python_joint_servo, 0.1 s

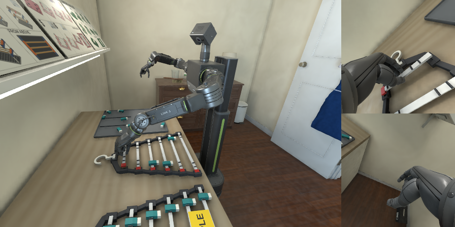R joints 144 93 -129 124 70 -79 47, 441 -402 223, 0 0 -100, 96 -26 0, 36, tips 13 6 105, 12 72 106, 5 36 62, -8 34 56, -18 33 50. L joints 96 66 -120 83 79 -30 29, 584 429 40, 1 -2 -100, -100 -3 -1, 9, tips 12 -28 105, 21 -49 106, 5 -49 106, -8 -34 53, -18 -33 48. Torso joints 690. Base. Camera 500 1042 523, -19 -89 -42, -98 20 4
right.servo_j([2.519, 1.622, -2.247, 2.165, 1.215, -1.372, 0.829])
right.gripper.move(0.036)
right.move_thumb(0.013, 0.006, 0.105)
right.move_index(0.012, 0.072, 0.106)
right.move_middle(0.005, 0.036, 0.062)
right.move_ring(-0.008, 0.034, 0.056)
right.move_little(-0.018, 0.033, 0.050)
left.servo_j([1.679, 1.159, -2.099, 1.444, 1.372, -0.531, 0.498])
left.gripper.move(0.009)
left.move_thumb(0.012, -0.028, 0.105)
left.move_index(0.021, -0.049, 0.106)
left.move_middle(0.005, -0.049, 0.106)
left.move_ring(-0.008, -0.034, 0.053)
left.move_little(-0.018, -0.033, 0.048)
torso.move(0.690)
base.move(0.000, 0.000, 0.000)

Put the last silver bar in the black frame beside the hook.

right.move_little(-0.018, 0.033, 0.049)
left.servo_j([1.663, 1.157, -2.095, 1.431, 1.388, -0.510, 0.495])
left.gripper.move(0.000)
left.move_thumb(0.013, -0.034, 0.104)
left.move_index(0.020, -0.047, 0.105)
left.move_middle(0.005, -0.047, 0.105)
